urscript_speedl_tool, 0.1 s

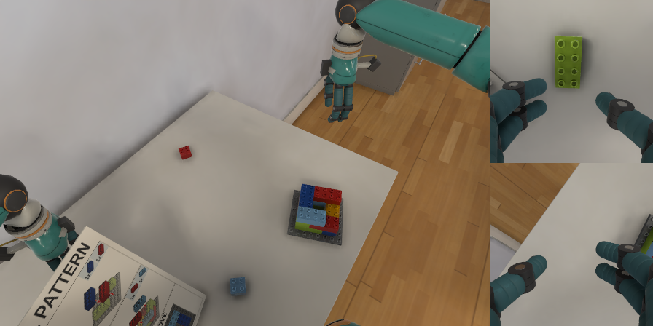R 197 478 540, 0 100 -7, 10 -7 -99, 45, tips 0 -32 145, 12 31 147, -12 31 147. L -380 567 203, 1 100 -3, -47 3 88, 46, tips 0 32 145, 12 -31 147, -12 -31 147. Base. Camera 640, -4 79 62, 100 5 0

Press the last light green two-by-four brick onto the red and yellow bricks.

speedl(in_tool([0.000, 0.000, 0.000, 0.00, 0.00, 0.00]), a=5) # right
rq_move(163) # right
set_thumb([0.000, 0.000, 0.000]) # right
set_index([0.000, 0.000, 0.000]) # right
set_middle([0.000, 0.000, 0.000]) # right
speedl(in_tool([0.027, -0.016, 0.025, -0.01, 0.00, -0.07]), a=5) # left
rq_move(162) # left
set_thumb([0.000, 0.000, 0.000]) # left
set_index([0.000, 0.000, 0.000]) # left
set_middle([0.000, 0.000, 0.000]) # left
set_base([0.000, 0.000, 0.00])
